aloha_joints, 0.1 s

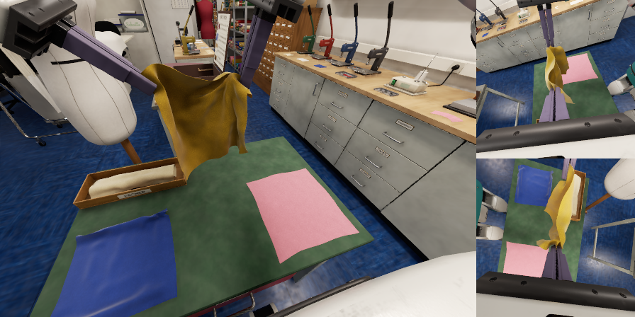R joints 126 35 -91 78 -61 98 -41, 496 -147 1185, 15 24 -96, 99 -1 15, 2. L joints 122 39 -94 83 -43 71 134, 498 45 1195, 10 -69 -72, -99 1 -14, 2. Torso joints 324. Base. Head -17 43. Camera 149 -25 1298, 70 -22 -68, -30 -95 0
[2.121, 0.674, -1.639, 1.456, -0.743, 1.243, 2.338, 0.01, 2.191, 0.606, -1.588, 1.364, -1.065, 1.706, -0.716, 0.02, 0.324, 0.000, 0.000, 0.000, -0.301, 0.752]

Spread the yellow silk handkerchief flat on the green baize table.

[2.121, 0.678, -1.639, 1.461, -0.745, 1.241, 2.339, 0.00, 2.191, 0.606, -1.588, 1.364, -1.066, 1.707, -0.716, 0.00, 0.324, 0.000, 0.000, 0.000, -0.302, 0.752]
